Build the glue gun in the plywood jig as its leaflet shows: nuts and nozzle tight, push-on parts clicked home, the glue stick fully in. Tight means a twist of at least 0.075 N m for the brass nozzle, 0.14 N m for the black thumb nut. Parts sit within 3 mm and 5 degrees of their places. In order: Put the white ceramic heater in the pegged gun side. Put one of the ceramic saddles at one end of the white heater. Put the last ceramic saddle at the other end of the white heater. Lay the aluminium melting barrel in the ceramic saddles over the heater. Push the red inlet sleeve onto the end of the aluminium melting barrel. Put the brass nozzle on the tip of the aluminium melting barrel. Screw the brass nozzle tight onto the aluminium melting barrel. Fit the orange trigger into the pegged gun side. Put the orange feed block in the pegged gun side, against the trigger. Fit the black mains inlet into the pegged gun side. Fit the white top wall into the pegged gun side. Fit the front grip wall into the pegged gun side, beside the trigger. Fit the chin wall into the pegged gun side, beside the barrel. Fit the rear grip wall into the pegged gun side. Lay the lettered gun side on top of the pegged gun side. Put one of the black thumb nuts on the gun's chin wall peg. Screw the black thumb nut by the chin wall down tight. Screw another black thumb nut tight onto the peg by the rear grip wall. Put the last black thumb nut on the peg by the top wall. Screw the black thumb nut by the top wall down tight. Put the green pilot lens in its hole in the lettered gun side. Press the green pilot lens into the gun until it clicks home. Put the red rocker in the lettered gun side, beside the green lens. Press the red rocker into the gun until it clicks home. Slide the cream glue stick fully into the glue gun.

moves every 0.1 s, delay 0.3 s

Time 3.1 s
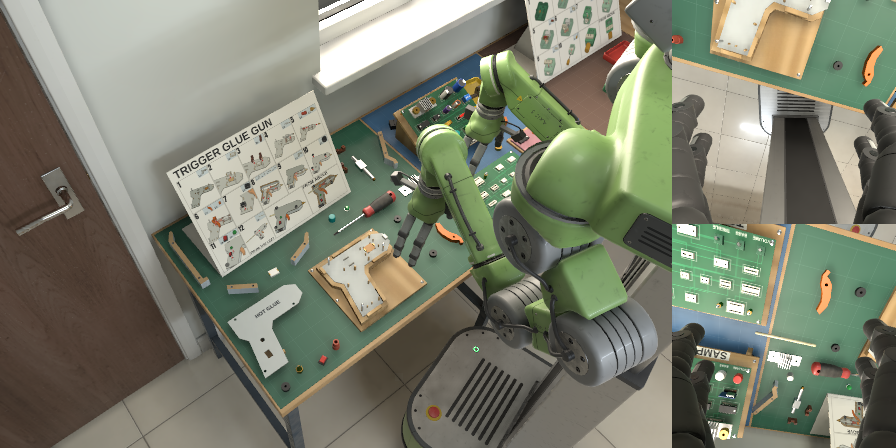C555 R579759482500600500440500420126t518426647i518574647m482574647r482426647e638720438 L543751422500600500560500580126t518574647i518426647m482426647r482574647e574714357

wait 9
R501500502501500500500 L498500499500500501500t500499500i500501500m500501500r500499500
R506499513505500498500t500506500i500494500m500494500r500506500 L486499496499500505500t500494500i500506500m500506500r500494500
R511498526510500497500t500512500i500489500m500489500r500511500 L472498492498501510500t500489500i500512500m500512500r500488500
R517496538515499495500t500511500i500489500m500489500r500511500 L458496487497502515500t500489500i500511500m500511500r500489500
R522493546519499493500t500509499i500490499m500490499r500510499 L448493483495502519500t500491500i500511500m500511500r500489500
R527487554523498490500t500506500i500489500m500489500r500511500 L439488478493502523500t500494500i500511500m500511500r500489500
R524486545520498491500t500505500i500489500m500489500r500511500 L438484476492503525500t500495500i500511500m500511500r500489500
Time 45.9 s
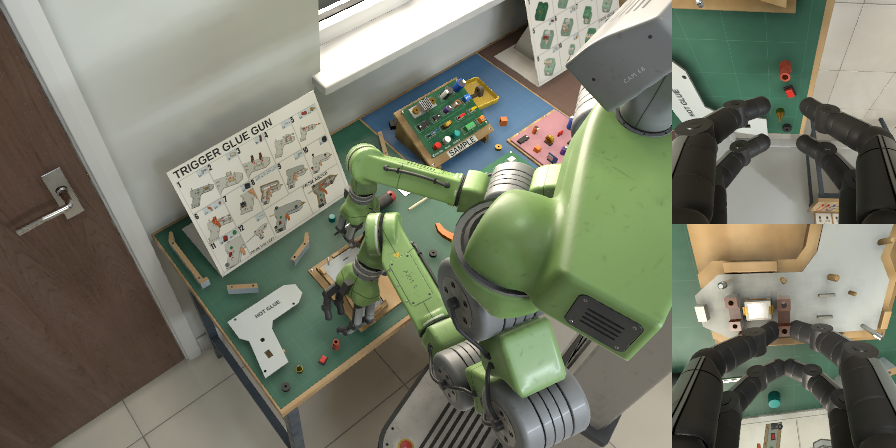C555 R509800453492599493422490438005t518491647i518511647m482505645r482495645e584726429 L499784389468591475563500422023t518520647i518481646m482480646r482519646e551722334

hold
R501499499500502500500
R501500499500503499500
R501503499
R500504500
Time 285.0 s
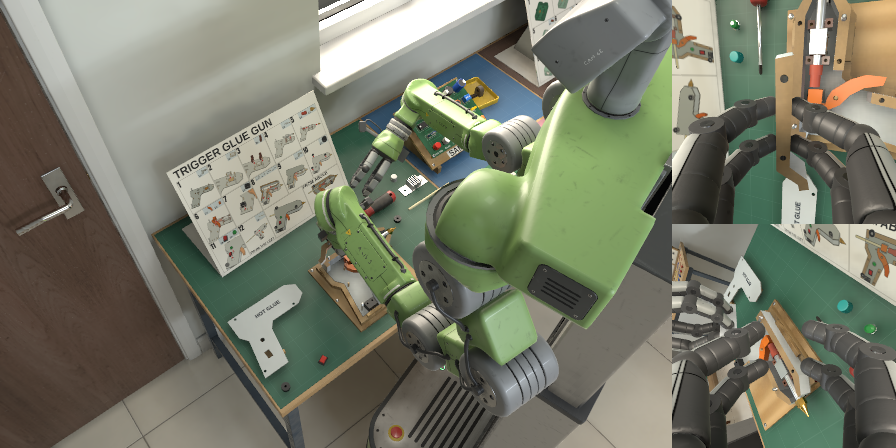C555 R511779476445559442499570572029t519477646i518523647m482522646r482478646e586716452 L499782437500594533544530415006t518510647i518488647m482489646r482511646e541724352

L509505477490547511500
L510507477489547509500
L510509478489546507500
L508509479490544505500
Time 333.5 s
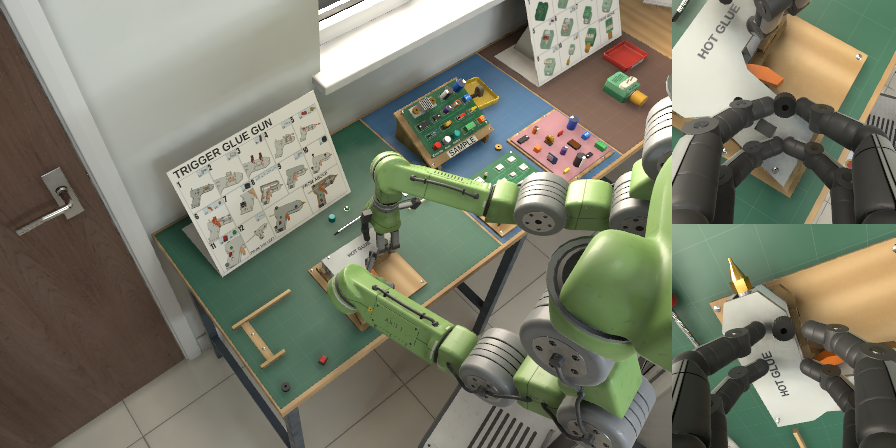C555 R522796446494600497546500411029t518478647i518522647m482522646r482478646e597725421 L517796415520585549592501462013t518515646i518486646m482494642r482506642e563724337

R506499498500453500500t500506500i500495500m500496500r500504500
R504500499500476500500t500506500i500495500m500496500r500505500
R500500500500506500500t500502499i500497499m500498499r500502499
R496500501500536500500t500505497i500491496m500493497r500507497
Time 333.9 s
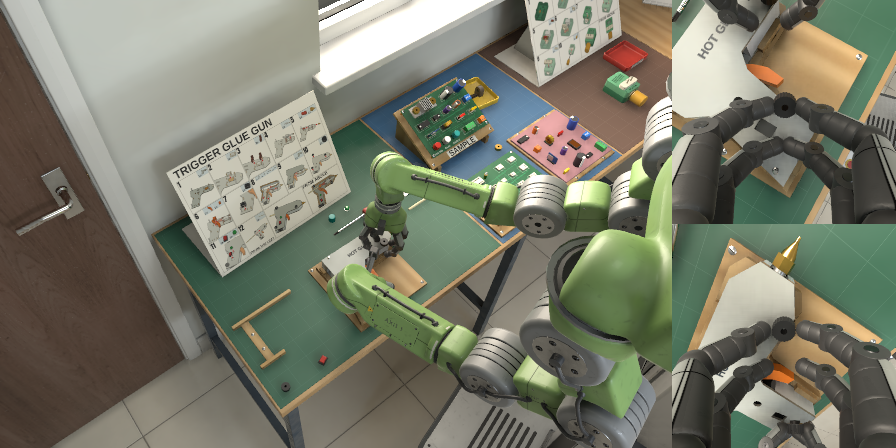C555 R525796444499600493599500483017t518483647i518516647m482515646r482485646e597727421 L517796415520585549592501462013t518515646i518486646m482494642r482506642e563724337

R494500503500555500500t500508496i500486494m500489495r500511495
R493500505500561500500t500509496m500490496r500510496
R494499506500561501500i500487495
R496499507500561501500m500496499
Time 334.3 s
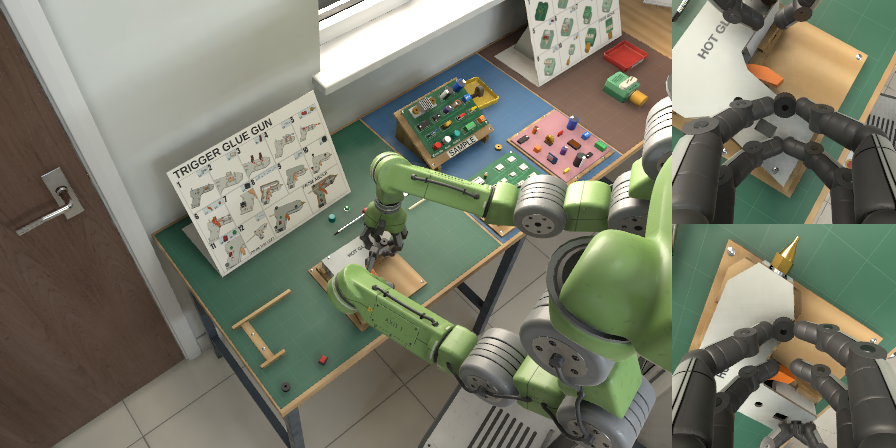C555 R523796445496600494585500447014t518485646i518515646m482509644r482491644e597726421 L517796415520585549592501462013t518515646i518486646m482494642r482506642e563724337

R498499508500560500500
R500499508500561500500
R502499508500561500500
R503499508500561500500
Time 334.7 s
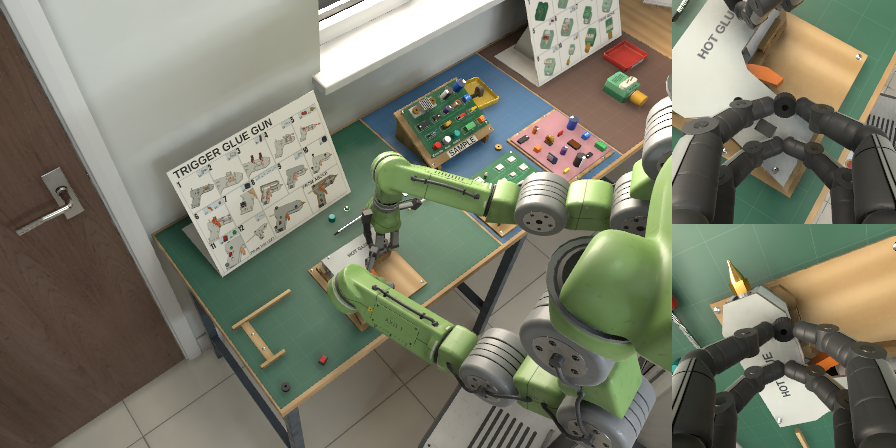C555 R521796447493600498524500403014t518485646i518515646m482507643r482494643e597725421 L517796415520585549592501462013t518515646i518486646m482494642r482506642e563724337

R505499507500561500500 Li499512495r500495498
R507499506500561500500
R508499504500561500500
R508499503500561500500
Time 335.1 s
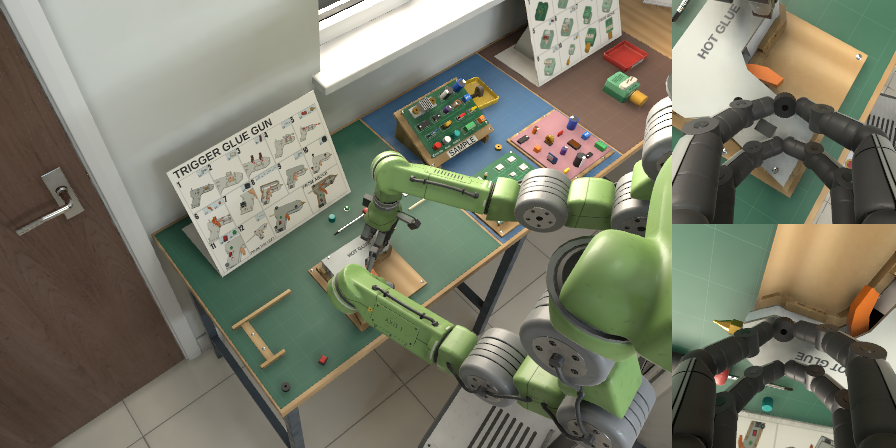C555 R522796451495600505432500427014t518485646i518515646m482506643r482494643e597721421 L517796415520585549592501462013t518515646i518486646m482494642r482506642e563724337

R509499501500561500500
R509499499500561500500
R508499497500560500500
R508499495500560500500
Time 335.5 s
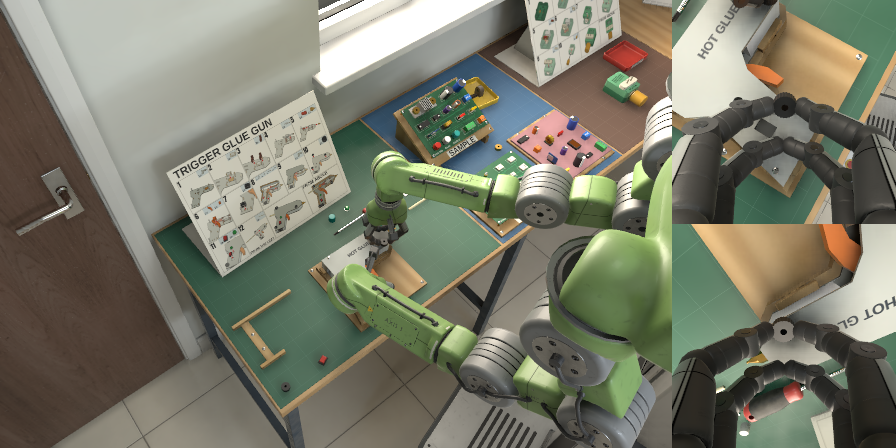C555 R526796452500600507400500506014t518485646i518515646m482506643r482494643e596718421 L517796415520585549592501462013t518515646i518486646m482494642r482506642e563724337

R507499494500561500500
R505499493500561500500
R503499492500561500500
R502499491500561500500
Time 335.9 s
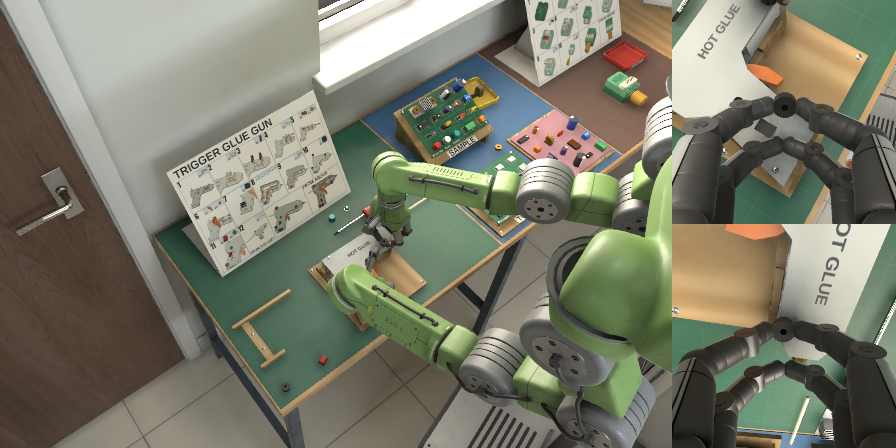C555 R529796451505600504440500580014t518485646i518515646m482506643r482494643e596715421 L517796415520585549592501462013t518515646i518486646m482494642r482506642e563724337

R500499491500561500500
R498499492500561500500
R496499493500561501500
R495499493500561501500
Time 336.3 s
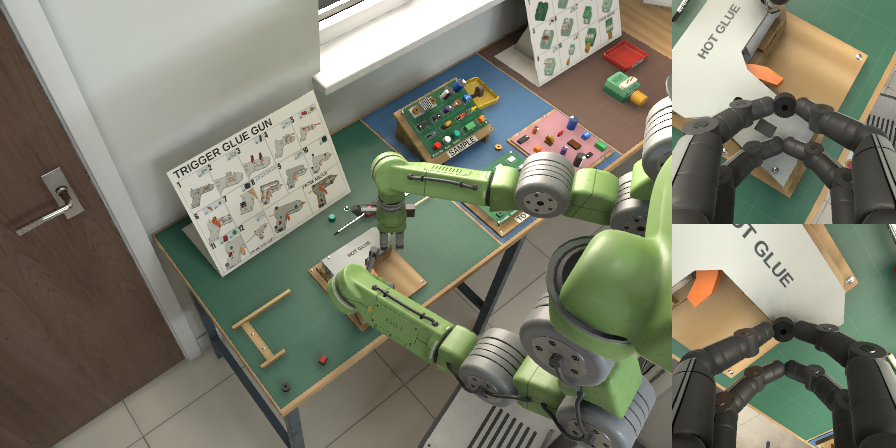C555 R530796447507600499524500597014t518485646i518515646m482506643r482494643e594710422 L517796415520585549592501462013t518515646i518486646m482494642r482506642e563724337

R496499495500548500500
R498499498500525500500
hold
hold
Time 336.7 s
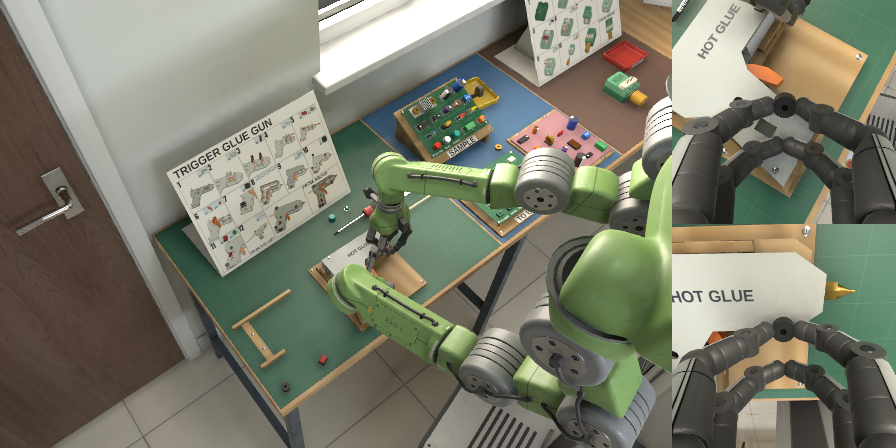C555 R528796444503600494587500549014t518485646i518515646m482506643r482494643e594709422 L517796415520585549592501462013t518515646i518486646m482494642r482506642e563724337

hold
hold
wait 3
R501498500t500505499i500493498m500498500r500502500e501503500
R501498500500496500500t500501500i500499500m500499500r500501500
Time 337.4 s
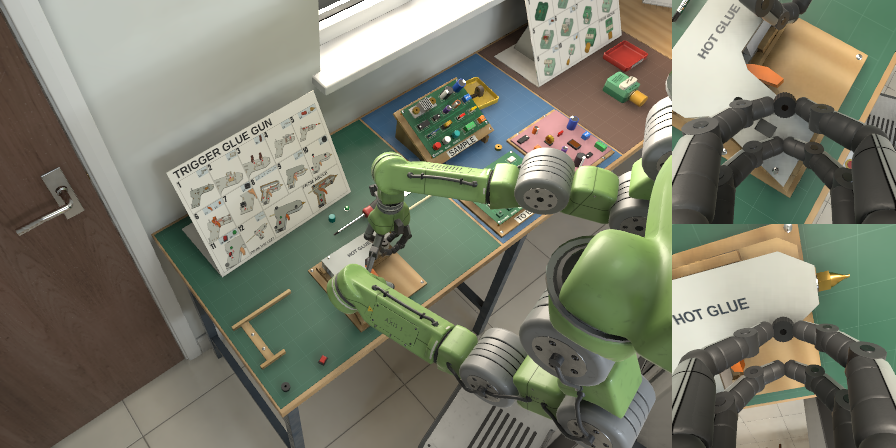C555 R528796444503600494590500544014t518485646i518515646m482506643r482494643e594709422 L517796415520585549592501462013t518515646i518486646m482494642r482506642e563724337

R503498502500476500500t500499500i500501500m500501500r500499500
R505499504499453500500t500499499i500502499m500502499r500498499 Li499513495r500496499
R506500506499442500500t500498499i500502499m500503499r500498499 Li499513496m500504499
R505500507500439500500t500497500i500502500m500503500r500497500 Li499513496
R504500508500439501500t500495500i500504500m500509502r500491502 Li499513495r500495498
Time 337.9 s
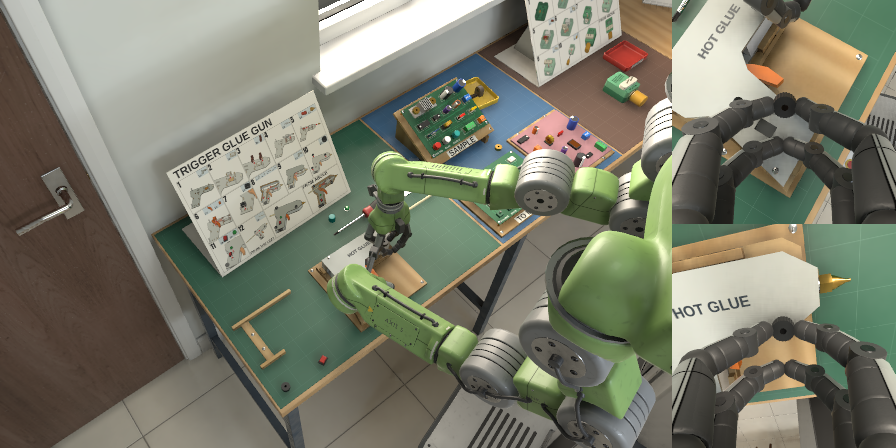C555 R528796445504600495578500563017t518483647i518516647m482507644r482492644e594711422 L517796415520585549592501462013t518515646i518486646m482494642r482506642e563724337

R502500508500439500500m500510503r500490503
R500500509500439500500m500509503r500491503
R497499508500439501500i500502501m500506502r500494502
R496500507500439501500
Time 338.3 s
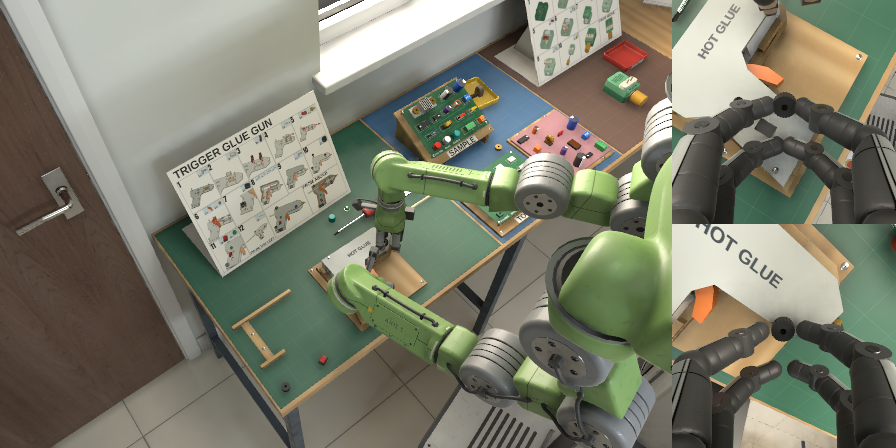C555 R530796448507600499501501600025t518479646i518520646m482514644r482487644e595714422 L517796415520585549592501462014t518515646i518485647m482494642r482506642e563724337

R495500506501439500500
R493500504501439500500m500501500r500499500 Li499513495r500496499
R492500502500439500500m500501500r500499500 Li499513495
R492499500500439500500 Li499513495
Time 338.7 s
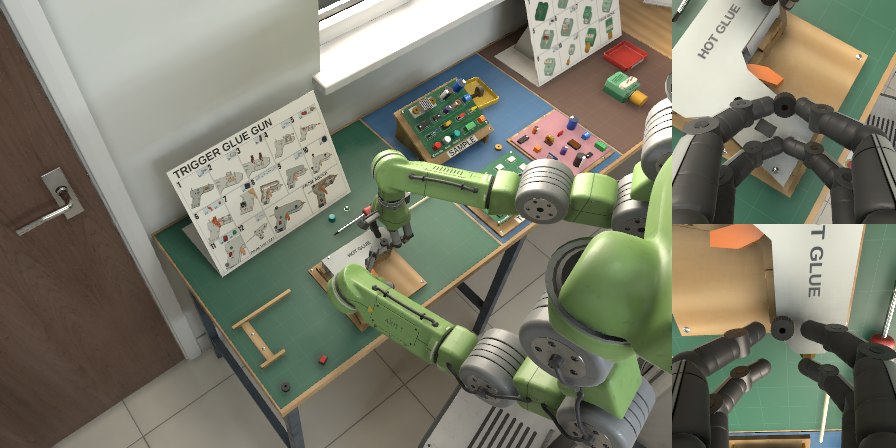C555 R528796452504600505424500565029t518478646i518522647m482521646r482479646e596717421 L517796415520585549592501462013t518515646i518485646m482494642r482506642e563724337

R492499499500439501500 Li499513495r500495499
R493500497500439501500 Li499513495
R494500495500440500500 Li499513495r500495498
R495499494500440500500 Li499513495
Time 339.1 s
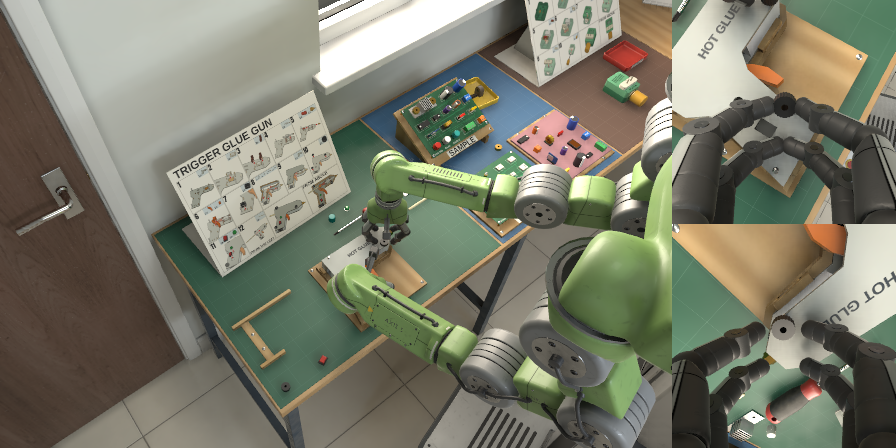C555 R525796453499600507402500482029t518478646i518522647m482522646r482478647e597721421 L517796415520585549592501462013t518515646i518485646m482494642r482506642e563724337

R495499493500439500500 Li499513495
R497500492500439501500 Li499513495
R500500491500439501500 Li499513495m500505498r500496499
R502500491500439500500 Li499513495
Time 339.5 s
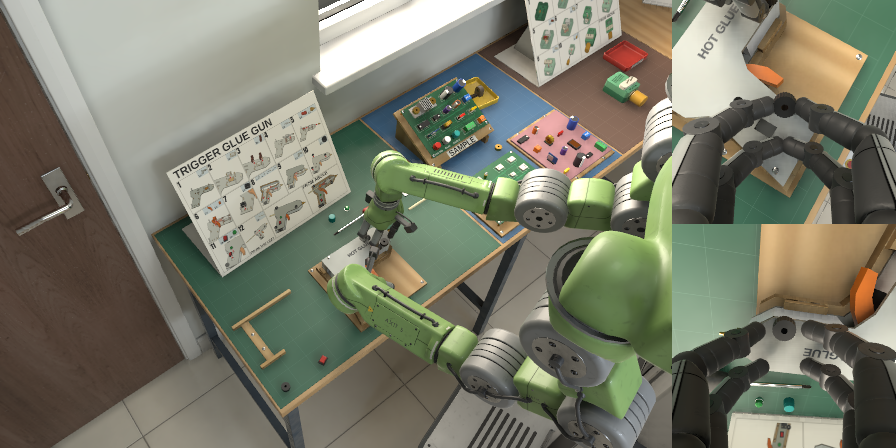C555 R522796450494600503451500413029t518478646i518522647m482522647r482478647e597723421 L517796415520585549592501462013t518515646i518485646m482494642r482506642e563724337

R503500491500439500500 Li499513495m500504499
R505499492500439500500 Li499513495r500495498
R507499494500439500500t500501501i500496500m500497500r500503500 Li499513495
R507499495500439501500t500507501i500494500m500492500r500505500 Li499513495
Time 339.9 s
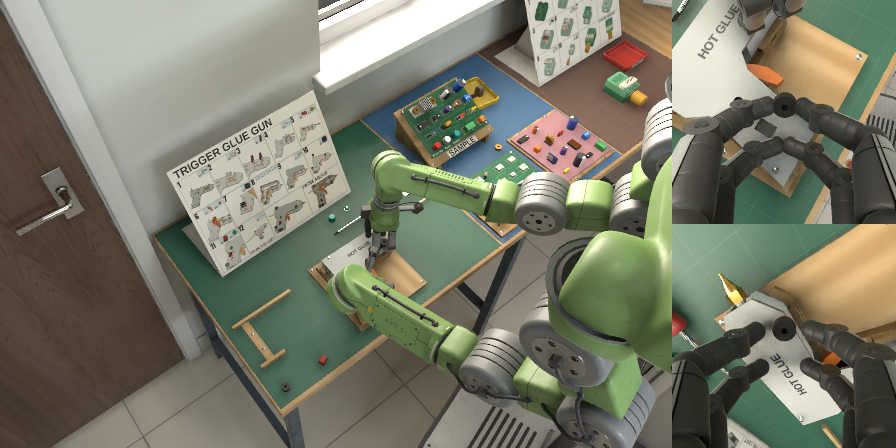C555 R522796447494600497536500407029t518478646i518522647m482522647r482478647e597725421 L517796415520585549592501462013t518515646i518485646m482494642r482506642e563724337

R507500497500443501500t500510500m500495500 Li499514495r500496499
R505500498500463500500t500506500i500494500m500495500r500505500 Li499513495
R502500499500490500500i500494500m500495500r500505500 Li499513495
R498500501500522500500i500498499m500499500r500502500 Li499513495r500495498
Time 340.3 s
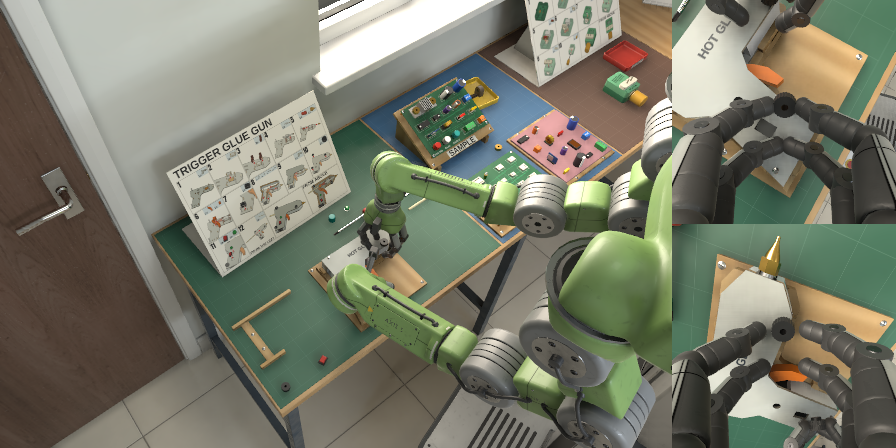C555 R524796444497600493595500468021t518482647i518518647m482517647r482481647e598727421 L517796415520585549592501462013t518515646i518485646m482494642r482506642e563724337

R495500502500547500500t500505498i500493497m500496498r500504498 Li499513495
R493500504500559500500t500509496i500489495m500492496r500508496 Li498514494
R494500505500561500500t500511495i500486494m500489495r500511495 Li499513494m500505498r500496499
R495500506500561500500r500508497 Li499513495
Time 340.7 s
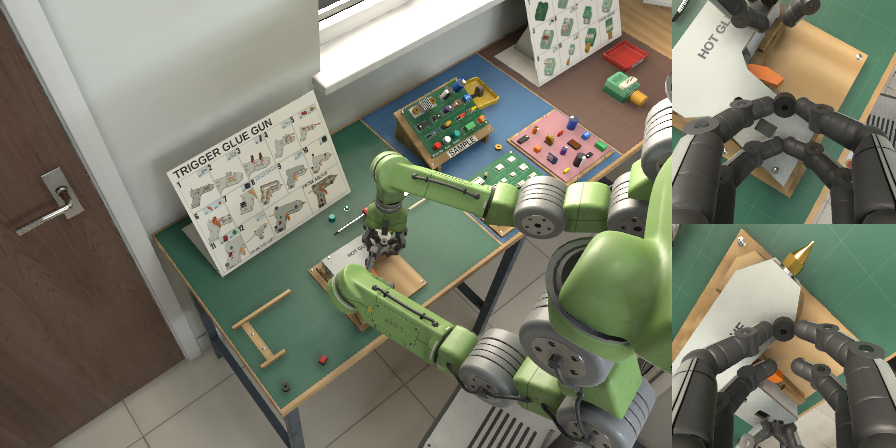C555 R524796444497600493595500468016t518484647i518516647m482514647r482486646e598727421 L517796415520585549592501462013t518515646i518485647m482494643r482506642e563724337

R497499507500561500500 Li499513495m500504499r500495498
R499499508500561500500r500503499 Li499513495
R500499508500561500500m500497499 Li499513495
R502499508500561500500 Li499513495m500505498r500496499
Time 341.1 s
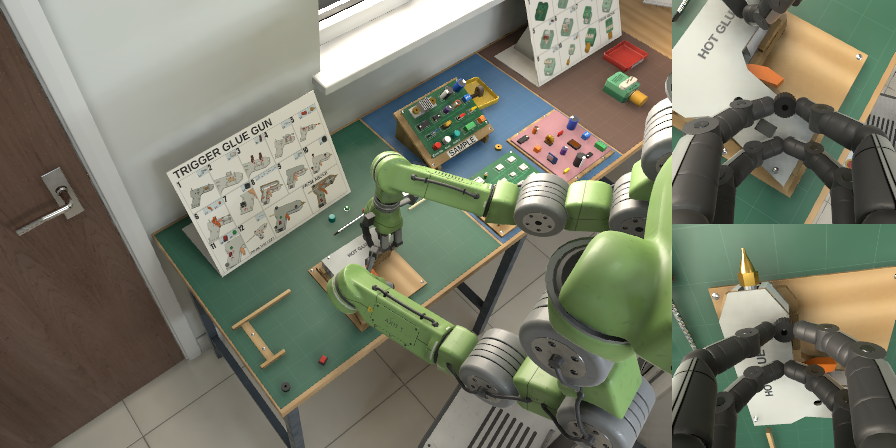C555 R522796447493600497535500406014t518486646i518515646m482506643r482493643e597725421 L517796415520585549592501462013t518515646i518486646m482494642r482506642e563724337

R504499508500561500500 Li499513495
R506499507500561500500 Li499513495m500504499r500495498
R507499505500561500500 Li499513495
R508499504500561500500 Li499513495
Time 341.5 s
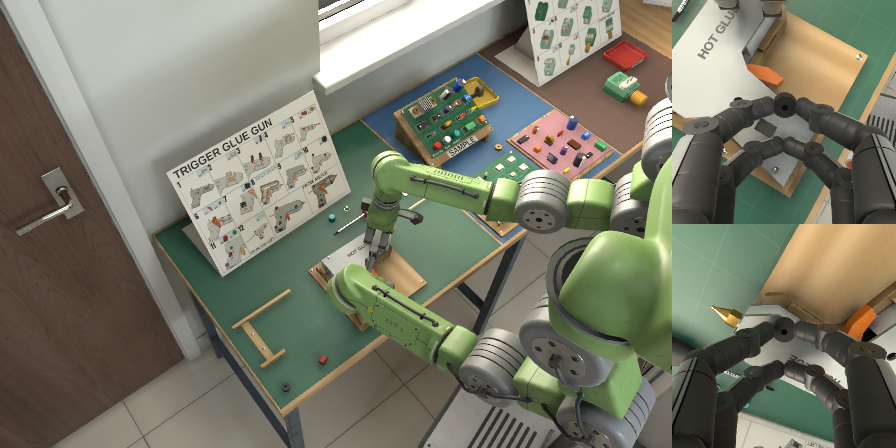C555 R522796450494600503450500413014t518486646i518515646m482506643r482493643e597722421 L517796415520585549592501462013t518515646i518486646m482494642r482506642e563724337

R508499502500560500500 Li498514495r500496499
R509499500500561500500 Li498513495m500505498
R509499499500561499500 Li498513495m500504499r500495498
R508499497500561499500 Li498513495
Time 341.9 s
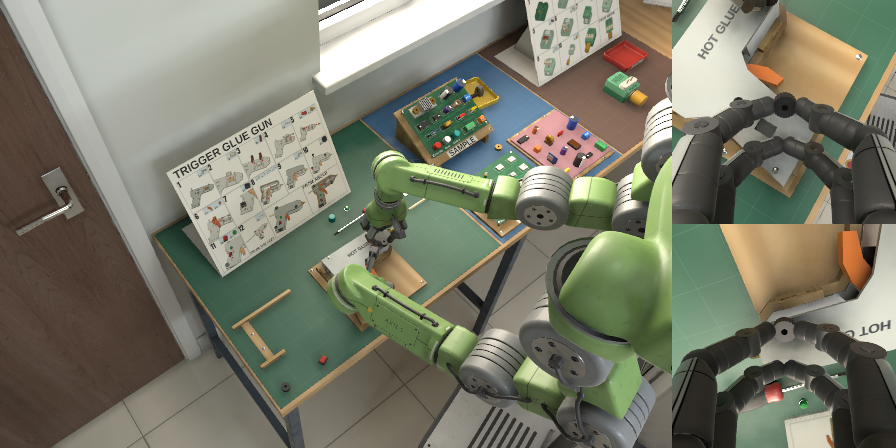C555 R525796452498600506401499483014t518486646i518515646m482506643r482493643e597719421 L517796415520585549592501462013t518515646i518486646m482494642r482506642e563724337

R507499496500561500500 Li498513495
R506499494500561500500 Li498513495
R505499493500561500500 Li498513495
R503499492500561500500 Li498513495m500505498
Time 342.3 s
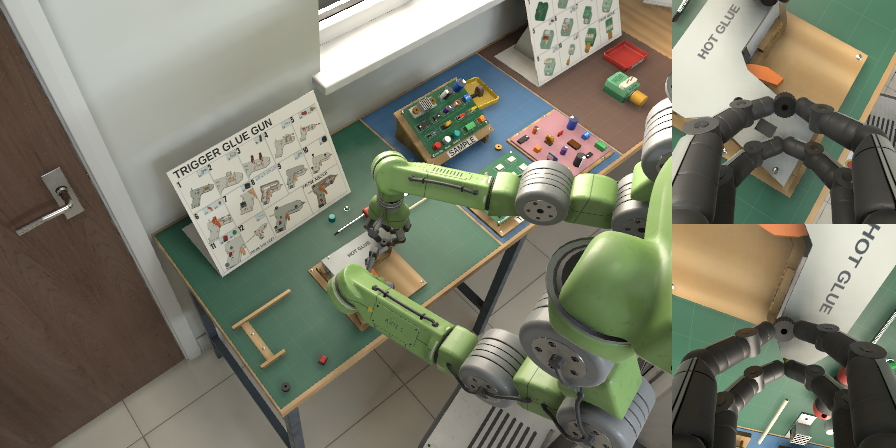C555 R528796451504600505424500565014t518486646i518515646m482506643r482493643e596715421 L517796415520585549592501462013t518515646i518485646m482494643r482506642e563724337

R502499492500561500500 Li498513495
R500499492499561500500 Li498513495m500504499
R498499492499561500500 Li498513495
R496499493500561500500 Li498513495
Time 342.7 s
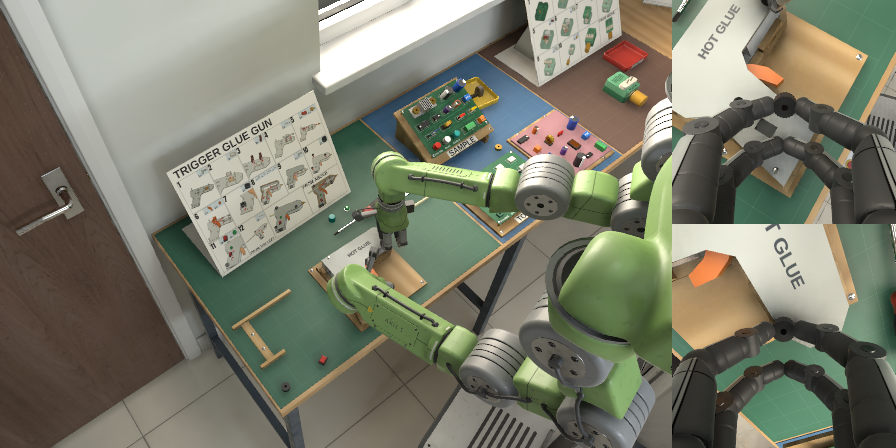C555 R530796449506600501491500600014t518485646i518515646m482506643r482493643e595712422 L517796415520585549592501462013t518515646i518485646m482494642r482506642e563724337

R495499494500557500500 Li498513495m500504498
R497499497500537500500 Li498513495
Li498513495m500504499
Li498513495
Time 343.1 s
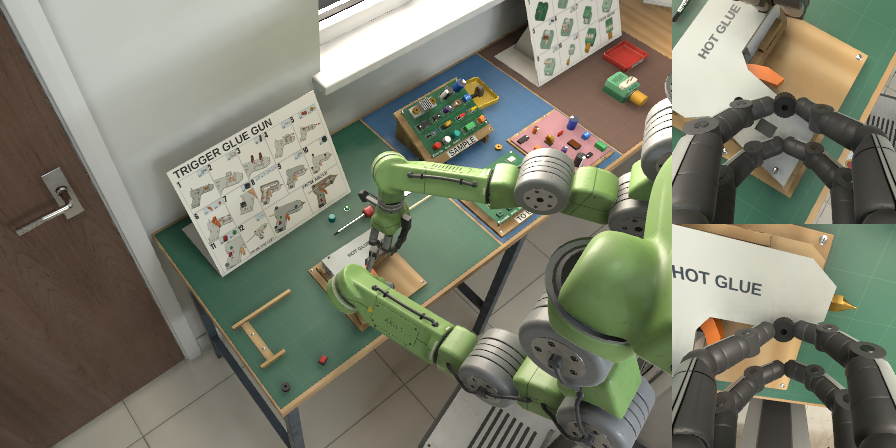C555 R528796445504600495578500563014t518485646i518515646m482506643r482493643e594709422 L517796415520585549592501462013t518515646i518485646m482494642r482506642e563724337

R501499499500500500500 Li498513495
Li498513495m500505498r500496499
Li498513495
Rt500508497i500490497m500497499r500502499 Li498513495m500504499r500495498
Rt500503499i500497499m500499500r500501500e501503500 Li498513495
R501498500500496500500t500499500i500501500m500501500r500499500 Li498513495
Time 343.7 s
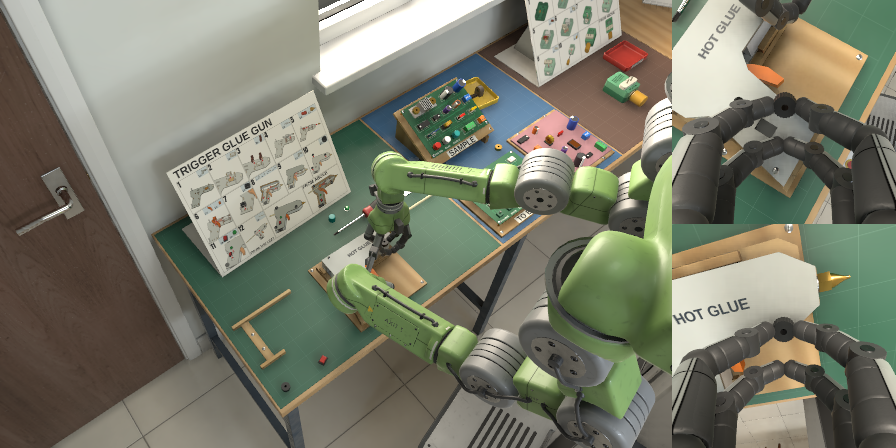C555 R527796444503600494590500544014t518485646i518515646m482506643r482493643e594709422 L517796415520585549592501462013t518515646i518485646m482494642r482506642e563724337

R504499502500476500500t500499500m500501500r500499500 Li498513495m500504498
R506500504500455500500t500498500i500501500m500502500r500498500 Li498513495m500505498
R506501506500444500500t500498500i500502500m500503500r500497500 Li498514494m500504499
R505500507500441500500t500495500i500506500m500508501r500492501 Li498513495
R504500507500441500500t500494500i500505500m500510502r500491502 Li498514495r500496499
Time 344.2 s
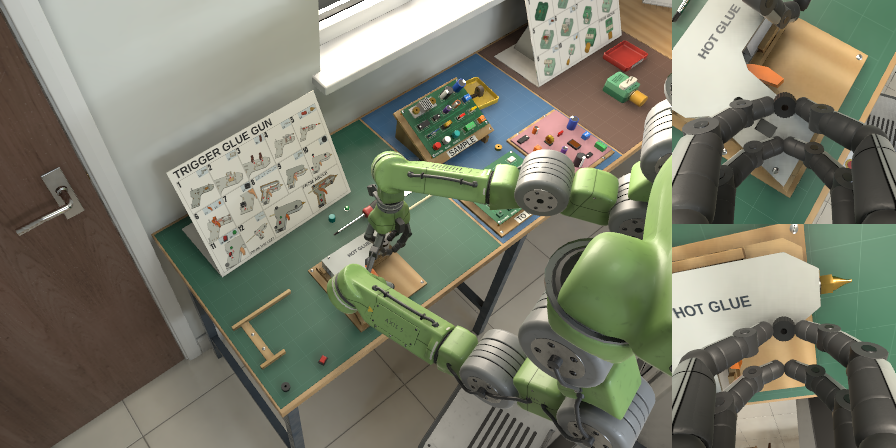C555 R528796445504600494578500563017t518484647i518517647m482508643r482492643e595711422 L517796415520585549592501462013t518515646i518485646m482494642r482506642e563724337

R502500508500441500500t500497500i500503500m500509502r500491502 L502503499i498513495m500505498
R500500508500441500500m500507502r500494502 Li498514495m500504499
R497499508500441500500r500496502 Li498513495r500495498
R496500506500441500500r500497501 Li498513495
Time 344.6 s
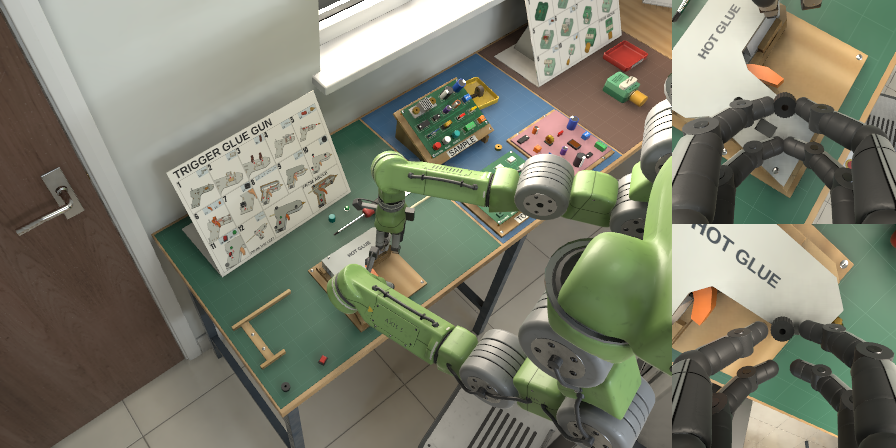C555 R530796448507600499504500600028t518478647i518522647m482516645r482484645e595714422 L517796415520585549592501462013t518515646i518486646m482494642r482506642e563724337

R495499506500440501500 Li498513495m500505498
R494500504500440501500m500501500 Li498513495r500496499
R493500503500441500500 Li498513495m500504499r500495498
R492500501500441500500 Li498513495
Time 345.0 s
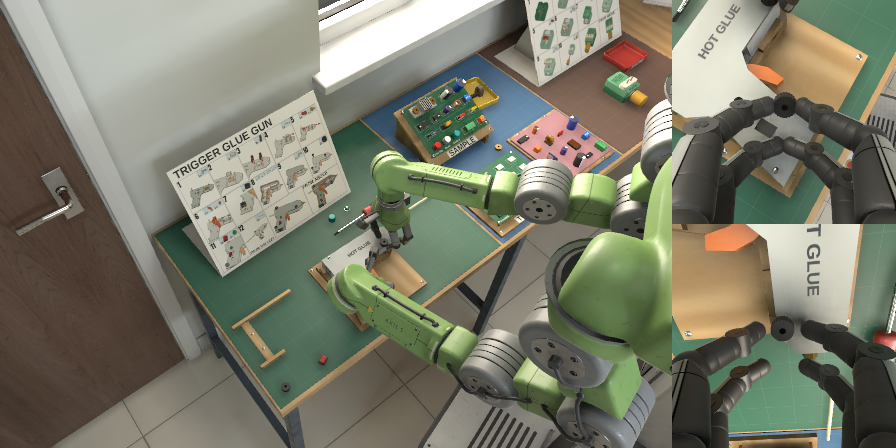C555 R529796451505600505427500569028t518478647i518522647m482521646r482479647e596718421 L517796415520585549592501462013t518515646i518485646m482494642r482506642e563724337

R492499499500441500500 Li498514494r500496499
R493499498500441501500 Li498513495m500505498
R493499496500441501500 Li498513495r500495498
R494500494500441500500 Li498513495m500504499
